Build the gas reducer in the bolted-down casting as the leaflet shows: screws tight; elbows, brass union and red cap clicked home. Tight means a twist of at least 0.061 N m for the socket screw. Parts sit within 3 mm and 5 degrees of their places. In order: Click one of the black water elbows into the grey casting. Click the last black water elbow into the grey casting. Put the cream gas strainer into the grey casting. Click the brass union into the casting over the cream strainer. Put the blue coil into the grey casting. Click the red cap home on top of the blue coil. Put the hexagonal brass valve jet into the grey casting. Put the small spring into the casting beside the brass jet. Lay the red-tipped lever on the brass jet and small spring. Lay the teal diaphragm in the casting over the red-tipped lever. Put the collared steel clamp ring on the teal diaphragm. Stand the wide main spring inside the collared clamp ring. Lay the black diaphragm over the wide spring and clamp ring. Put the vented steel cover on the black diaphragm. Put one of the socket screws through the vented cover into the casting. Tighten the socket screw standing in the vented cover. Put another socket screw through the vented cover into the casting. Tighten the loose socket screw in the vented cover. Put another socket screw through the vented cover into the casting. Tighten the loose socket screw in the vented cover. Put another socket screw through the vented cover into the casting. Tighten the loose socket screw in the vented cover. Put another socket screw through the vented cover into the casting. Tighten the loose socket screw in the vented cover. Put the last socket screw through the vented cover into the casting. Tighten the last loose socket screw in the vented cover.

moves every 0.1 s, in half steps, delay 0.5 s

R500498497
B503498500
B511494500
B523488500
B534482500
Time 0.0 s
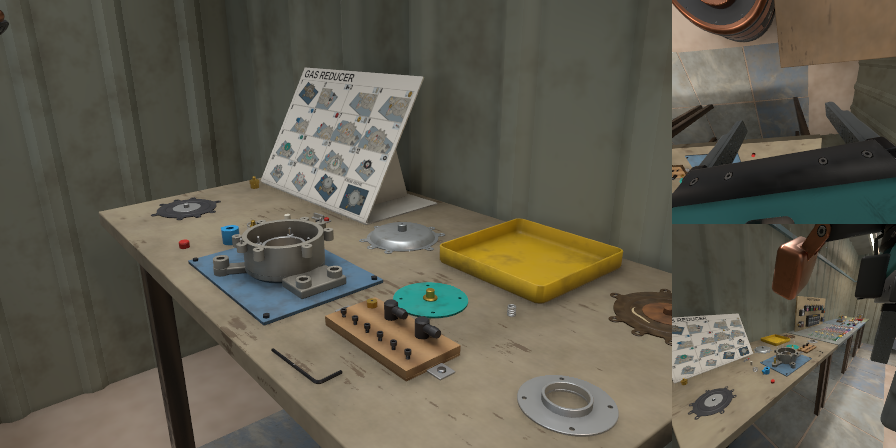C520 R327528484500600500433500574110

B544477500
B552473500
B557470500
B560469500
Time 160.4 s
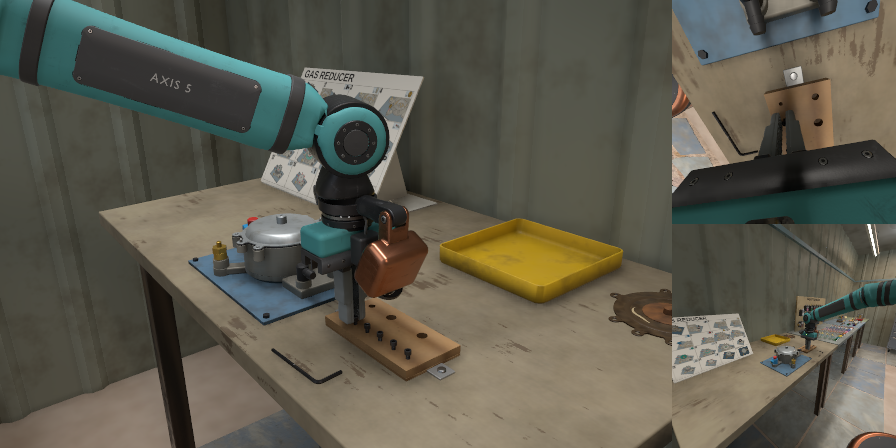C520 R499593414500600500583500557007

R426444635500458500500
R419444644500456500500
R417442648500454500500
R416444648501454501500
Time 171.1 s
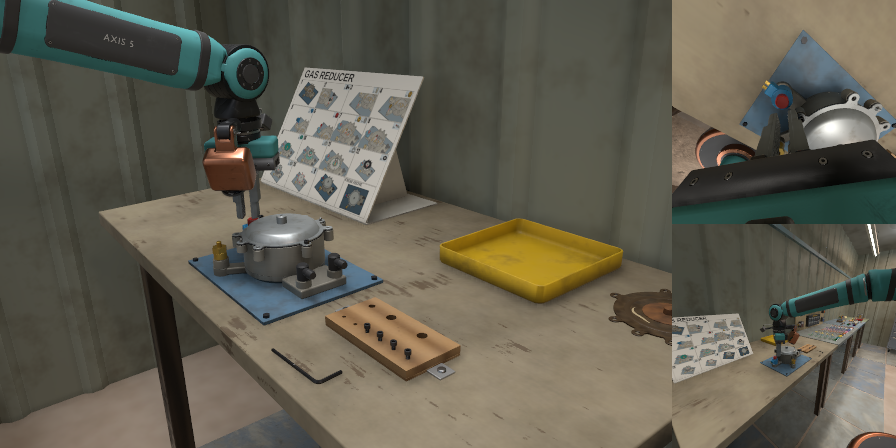C520 R458580480500600500600500490013

R505504528
R499504508
R494504482
R492504465
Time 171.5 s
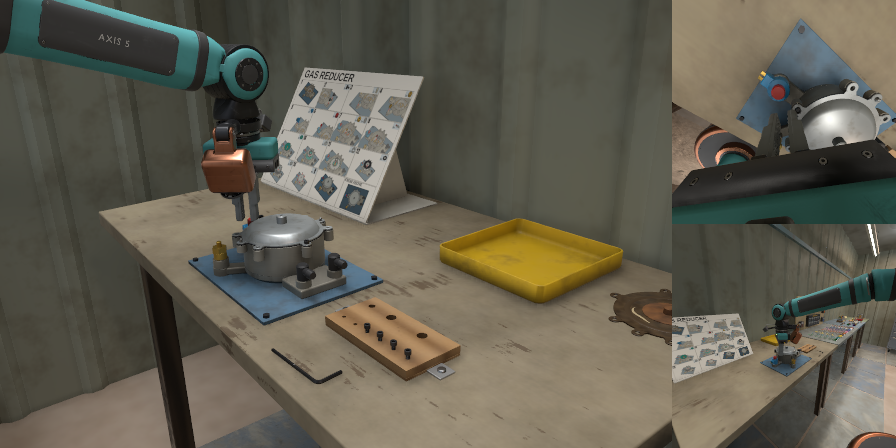C520 R459580477499600500600501491012

R500504462
R510502475
R514504499
R512504519
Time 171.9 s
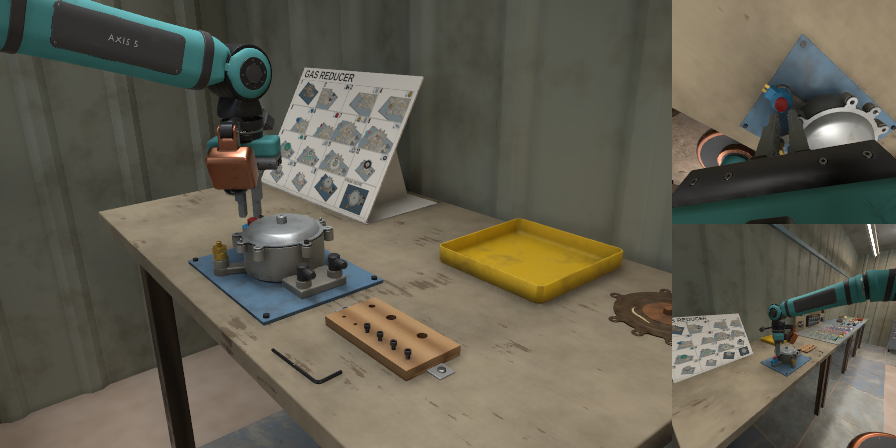C520 R459580482499600500600501490013

R511504531
R510504539
R505504528
R499504510
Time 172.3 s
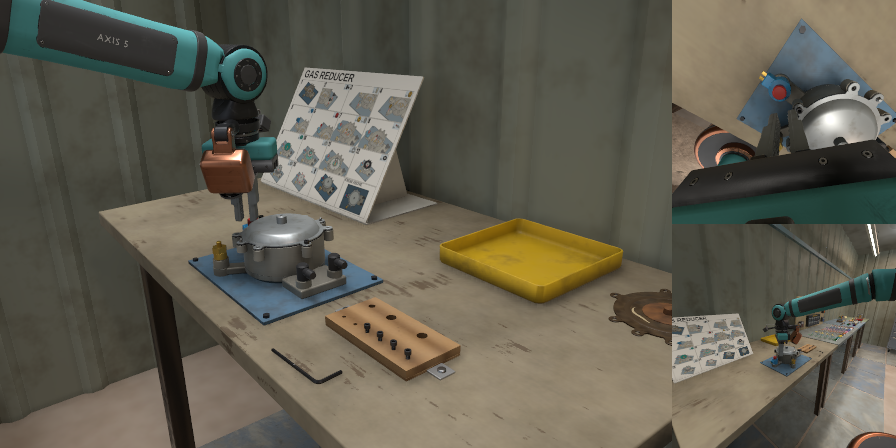C520 R458580477500600500600500490013

R494502484
R493502467
R500502462
R510502475
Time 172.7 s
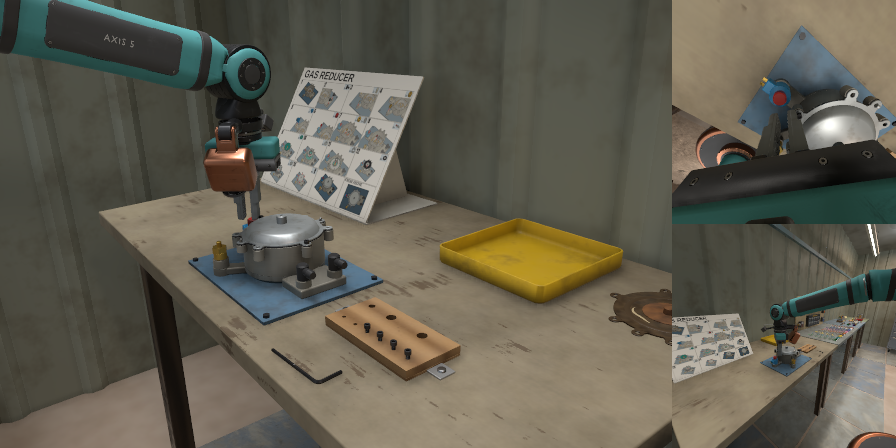C520 R459580480499600500600501490012

R514504499
R512504517
R511504531
R510504537
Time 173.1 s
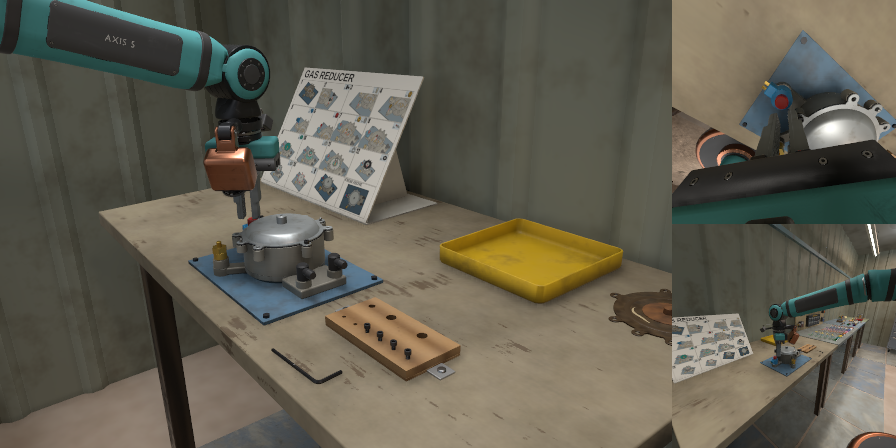C520 R458580480500600500600500490013

R505506530
R497506510
R494504484
R495504466
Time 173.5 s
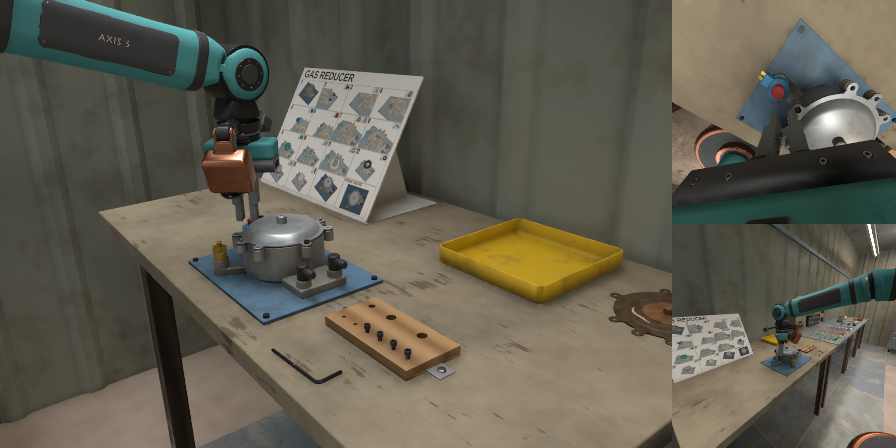C520 R459580477499600500600501491012

R500504464
R510502477
R512504499
R512504517
